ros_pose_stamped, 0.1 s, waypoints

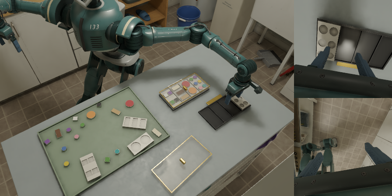R 310 -367 170, 0 0 -100, 0 -100 0, 110. L 9 754 59, 0 1 -100, 88 -48 -1, 66. Base. Camera 812 702 958, -54 -28 -79, -47 88 0
right_pose: {position: {x: 0.3102, y: -0.3668, z: 0.1700}, orientation: {x: 1.000, y: 0.000, z: 0.000, w: 0.000}}
right_gripper: {position: 0.1100}
left_pose: {position: {x: 0.0090, y: 0.7535, z: 0.0588}, orientation: {x: -0.860, y: -0.510, z: -0.003, w: 0.006}}
left_gripper: {position: 0.0665}
base: {forward: 0.0000, left: 0.0000, turn_left: 0.000}

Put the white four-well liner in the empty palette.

right_pose: {position: {x: 0.3104, y: -0.3666, z: 0.1703}, orientation: {x: 1.000, y: 0.000, z: 0.000, w: 0.000}}
left_pose: {position: {x: 0.0596, y: 0.7166, z: 0.0586}, orientation: {x: -0.858, y: -0.513, z: -0.003, w: -0.001}}
base: {forward: -0.0001, left: 0.0000, turn_left: 0.000}
